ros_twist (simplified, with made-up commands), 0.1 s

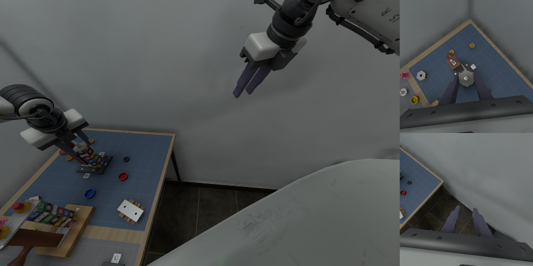R 428 -320 1135, 37 0 -93, 0 -100 0, 39. L 611 254 944, 32 18 -93, 50 -87 0, 43. Base. Head -25 48. Camera 141 -33 1359, 61 -28 -74, -42 -91 0

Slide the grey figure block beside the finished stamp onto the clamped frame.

right_twist: {linear: {x: 0.000, y: 0.000, z: 0.000}, angular: {x: 0.00, y: 0.00, z: 0.00}}
right_gripper: {position: 0.039}
left_twist: {linear: {x: 0.000, y: 0.000, z: 0.000}, angular: {x: 0.00, y: 0.00, z: 0.00}}
left_gripper: {position: 0.055}
cmd_vel: {linear: {x: 0.000, y: 0.000}, angular: {z: 0.00}}
head: {pan: 0.00, tilt: 0.00}
